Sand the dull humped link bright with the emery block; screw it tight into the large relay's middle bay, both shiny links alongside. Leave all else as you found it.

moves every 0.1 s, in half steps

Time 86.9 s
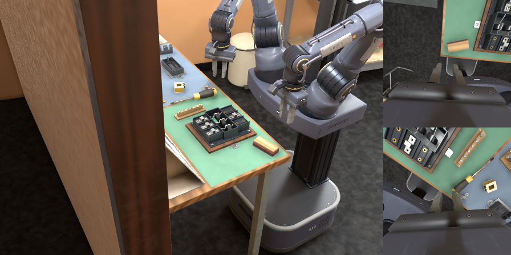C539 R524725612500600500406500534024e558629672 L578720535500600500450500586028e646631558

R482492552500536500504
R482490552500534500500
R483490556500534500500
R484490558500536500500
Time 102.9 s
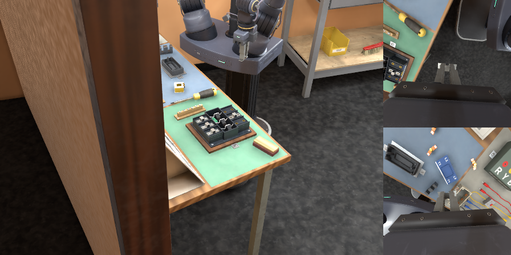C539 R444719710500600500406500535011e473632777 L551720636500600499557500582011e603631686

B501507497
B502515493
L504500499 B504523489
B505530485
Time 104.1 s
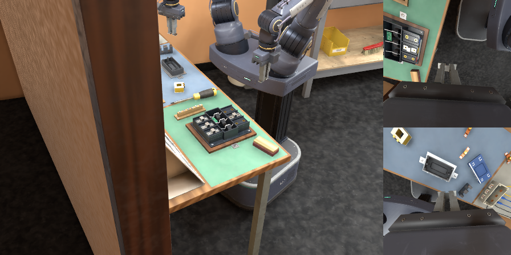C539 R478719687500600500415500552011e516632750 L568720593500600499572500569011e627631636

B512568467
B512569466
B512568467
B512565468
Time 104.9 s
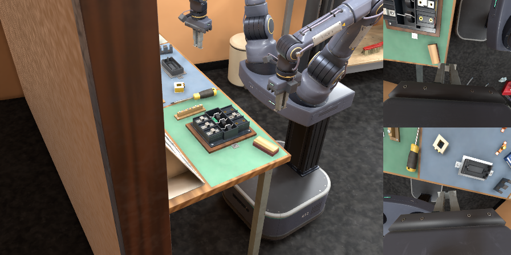C539 R505719658499600500426500568011e555632712 L576720549500600500584500554011e643631579

B508544479
B506538482
B505530485
B504523488
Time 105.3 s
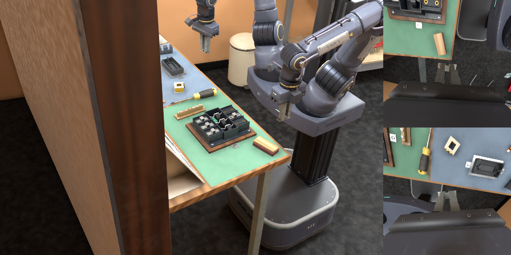C539 R512719649500600500430500572011e566632699 L576720536500600500587500550011e645631561

B502515493
B501507497
hold
hold
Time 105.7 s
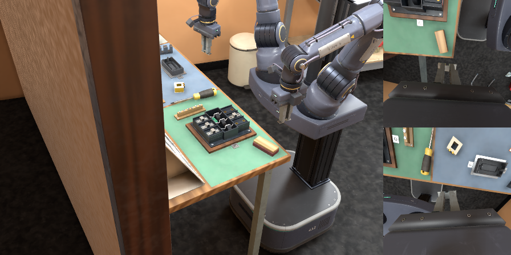C539 R513719648500600500431500572011e568632696 L576720535500600499587500549011e645631557

hold
hold
R503498501500496500500 L495502509
R503498501500490500500 L481506518
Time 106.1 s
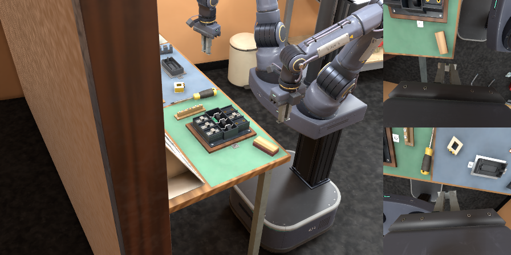C539 R513719648500600500429500570011e568632696 L575720536500600499587500549011e645631557

R501500502500482500500 L466514533
R501500502500476500500 L449520546
R503500503500472500500 L438522557
R503498503500468500500 L432524563
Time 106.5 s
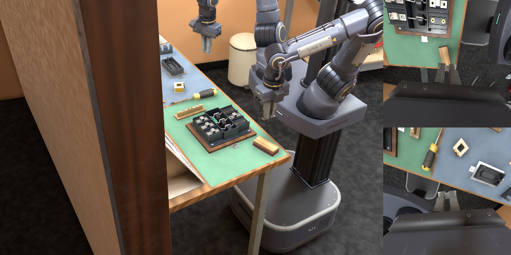C539 R513720648500600500417500556011e568632696 L563725546500600499587500549011e636633550

R503498501500466500500 L431526566
R501500502500464500500 L431528564
R503500503500464500500 L437526559
R503498503500466500500 L444522554
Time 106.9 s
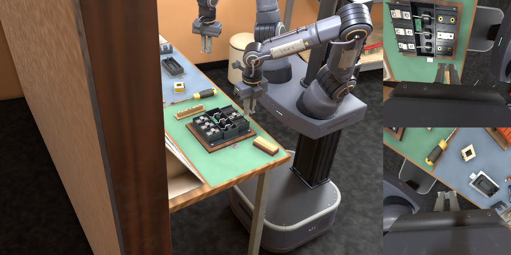C539 R513720649500600500405500531011e568632696 L548731560501600499587500549011e618636544

R503498503500466500500 L462514539501498502500
R503498501500466500500 L476508522
R504498500500468500500 L491502510
R503498501500472500500
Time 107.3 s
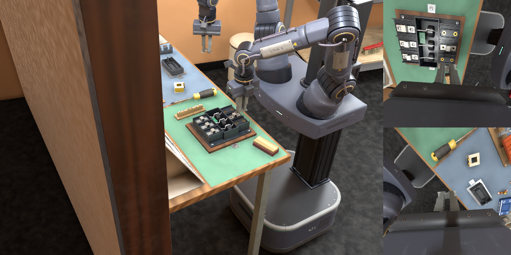C539 R513719649500600500400500506011e568632697 L543733564500600500587500550011e610638544

R503500501500480500500
R503500501500488500500
hold
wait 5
R504498500
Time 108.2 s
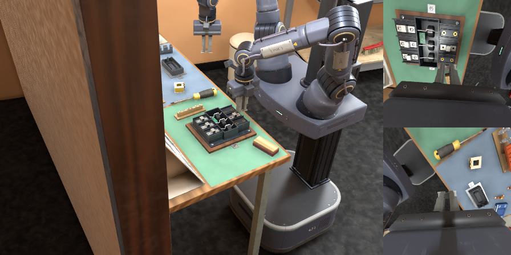C539 R513720649500600500400500499011e568632696 L543733564500600500587500550011e610638544

hold
hold
hold
L502510499
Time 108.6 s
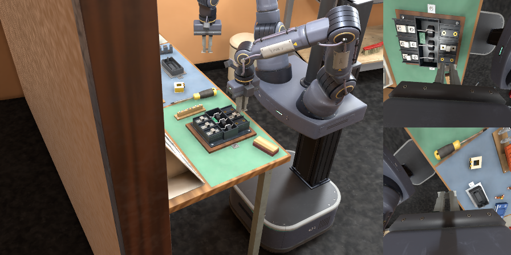C539 R514720649500600500400500499011e569632697 L543733564500600500587500550011e610638544

L502522499
L504536499502502499500
L504546499
L501540497
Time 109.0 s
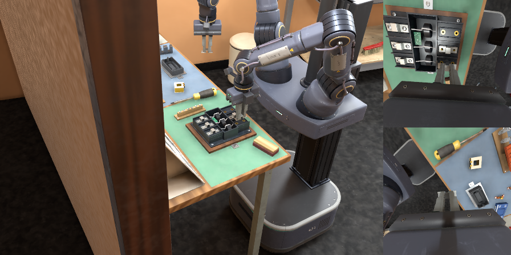C539 R514720649500600500400500499011e569632697 L544741564501600500587499549011e606640543

L502528499
L503512501
hold
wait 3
L502500499
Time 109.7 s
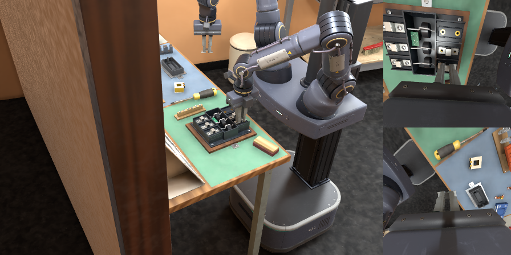C539 R514720649500600500400500499011e569632697 L544744564500600500587500549011e604641542

L502504499
L503508501
L503510501499498503500
L502506499
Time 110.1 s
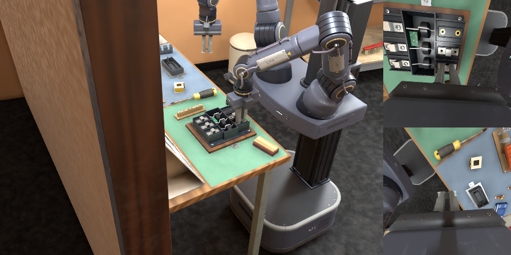C539 R514719649500600500400500499011e569632697 L544745564500600500587500549011e604641542

L502498499500500500500
hold
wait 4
L503500501500500500510
L503500501500500500509
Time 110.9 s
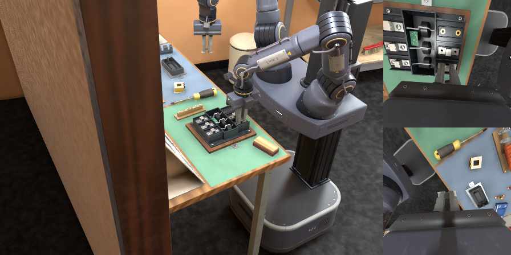C539 R514720649500600500400500499011e569632697 L544745564500600500587500549011e604641542

hold
hold
hold
L500498500
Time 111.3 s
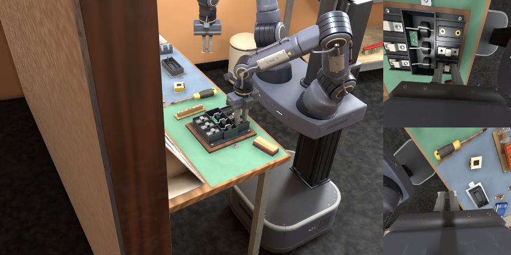C539 R514720649500600500400500499011e569632697 L544745564500600500587500549020e604641542

L500492500
L502482499
L506464498500498500500
L510446494500492500500
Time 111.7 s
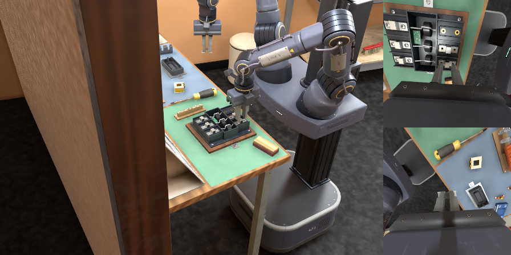C539 R514720649500600500400500499011e569632697 L544740563500600500586500551020e606640543

L516440487501484502500
L525454477500472500500
R504500494 L530470473500466500500
R507502484500498500500 L530480473500466500500
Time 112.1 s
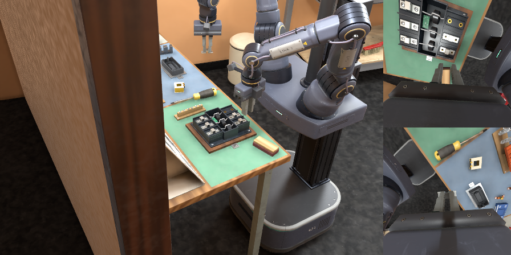C539 R514720648500600500400500498011e568632696 L549731558499600500573501568020e617636545

R512506465500494500500 L532484472500464500500
R520510441497490499500 L530486473500464500500
R526514419496486500500 L528488474500466500500
R531516408496480500500 L527490476500466500500
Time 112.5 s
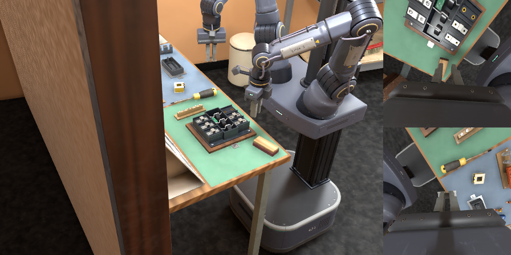C539 R518723633501600498401501489011e564630690 L555728552499600500553500585020e625634547

R532516406495478498500 L527490476500464500500
R531516404493478498500 L527490476500466500500
R532518401493476498500 L527490476499466498500
R531518399493474498500 L527490476499464498500
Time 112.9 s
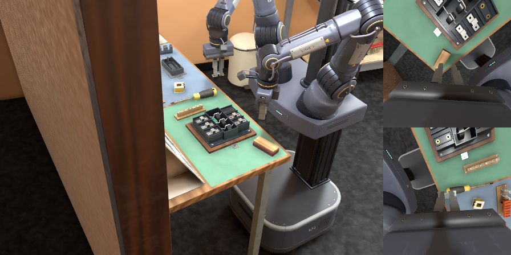C539 R525727612503600495404502472011e558630676 L561726547500600500528500596020e631633549

R530518402493476498500 L525492477500464500500
R532518401493476498500 L526492479500466500500
R531518404494478500500 L527490476500466500500
R528516412496482500500e493512428 L527488476500464500500
